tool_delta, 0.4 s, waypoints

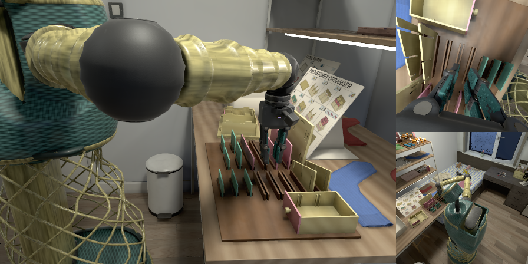R 208 345 712, 1 100 0, -100 1 -1, 22. Base. Camera 460, 0 37 93, 100 -1 0

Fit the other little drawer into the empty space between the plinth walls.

R645481516500500496500 B500500500
